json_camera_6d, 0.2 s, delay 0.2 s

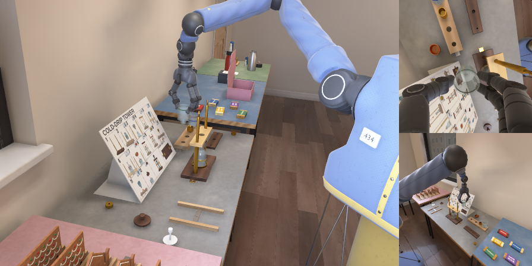R -69 -115 1475, -5 91 41, 82 28 -50, 45, tips 0 -33 176, 15 33 177, -15 34 178. Base. Camera 744, 6 -91 -40
{"arm": {"position": [-0.069, -0.115, 1.475], "rotation": [0.572, -0.309, 0.760, 0.819, 0.276, -0.503], "gripper": 0.045, "thumb": [0.000, -0.033, 0.176], "index": [0.015, 0.033, 0.177], "middle": [-0.015, 0.034, 0.178]}, "base": [0.000, 0.000, 0.000]}

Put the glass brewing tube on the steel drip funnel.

{"arm": {"position": [-0.008, -0.100, 1.397], "rotation": [0.591, -0.296, 0.750, 0.805, 0.277, -0.525], "gripper": 0.030, "thumb": [0.000, -0.021, 0.173], "index": [0.015, 0.024, 0.175], "middle": [-0.015, 0.023, 0.176]}, "base": [0.000, 0.000, 0.000]}
